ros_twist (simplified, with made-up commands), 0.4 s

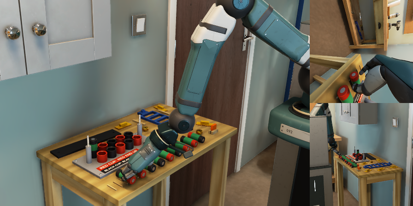R 440 -381 32, -9 -62 -78, 99 0 -11, 19, tips 15 23 124, 15 71 126, 6 43 74. Base. Camera 1113 300 628, -70 -61 -35, -66 75 2

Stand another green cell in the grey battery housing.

twist: {linear: {x: 0.000, y: -0.001, z: -0.027}, angular: {x: 0.00, y: 0.00, z: 0.00}}
gripper: {position: 0.011}
thumb: {thumb_x: 0.001, thumb_y: 0.012, thumb_z: 0.000}
index: {index_x: 0.001, index_y: -0.015, index_z: 0.000}
middle: {middle_x: 0.000, middle_y: 0.000, middle_z: 0.000}
cmd_vel: {linear: {x: 0.000, y: 0.000}, angular: {z: 0.000}}
